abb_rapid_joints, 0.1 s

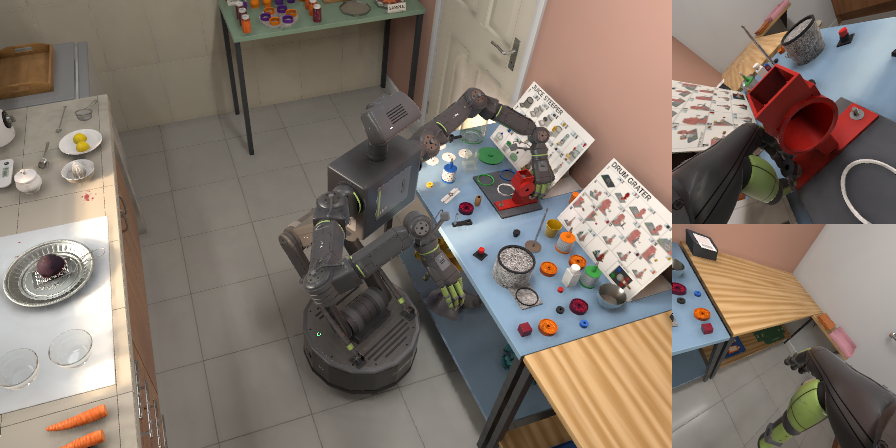R joints 97 53 -66 119 -105 98 -118, 450 -198 302, 0 0 -100, 100 0 0, 96, tips 15 -12 123, 21 106 124, 4 106 125, -13 107 122, -28 104 102. L joints 50 98 -78 71 147 -56 -89, 327 617 51, 3 2 -100, -79 61 -1, 18, tips 15 -29 124, 24 -64 125, 6 -61 125, -10 -42 56, -22 -41 51. Torso joints 342. Base. Camera 907 -1100 1569, -48 50 -72, 72 70 0
T_ROB_R: MoveAbsJ [97.2,52.8,-65.6,119.4,-105.4,98.4,-118.3], vmax, fine, tool0;
T_ROB_R: g_MoveTo 96.0;
T_ROB_R: Set_thumb [14.9,-12.0,123.1];
T_ROB_R: Set_index [21.1,105.6,124.2];
T_ROB_R: Set_middle [3.9,106.3,125.3];
T_ROB_R: Set_ring [-12.5,106.7,121.6];
T_ROB_R: Set_little [-28.1,104.3,102.2];
T_ROB_L: MoveAbsJ [50.5,98.3,-78.3,71.1,147.0,-55.8,-89.2], vmax, fine, tool0;
T_ROB_L: g_MoveTo 17.6;
T_ROB_L: Set_thumb [15.0,-29.5,124.1];
T_ROB_L: Set_index [23.7,-63.6,125.4];
T_ROB_L: Set_middle [6.0,-60.5,124.8];
T_ROB_L: Set_ring [-10.1,-42.1,56.3];
T_ROB_L: Set_little [-21.7,-41.4,51.3];
Set_torso [342.4];
Set_base [0.0,0.0,0.0];

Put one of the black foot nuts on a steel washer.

T_ROB_L: MoveAbsJ [50.3,98.1,-78.7,71.0,147.4,-55.4,-89.6], vmax, fine, tool0;
T_ROB_L: g_MoveTo 2.6;
T_ROB_L: Set_thumb [16.9,-44.9,119.9];
T_ROB_L: Set_index [22.8,-55.2,123.3];
T_ROB_L: Set_middle [6.3,-53.5,122.2];
T_ROB_L: Set_ring [-10.5,-41.6,56.8];
T_ROB_L: Set_little [-21.0,-40.6,51.9];
Set_base [0.0,0.1,0.0];
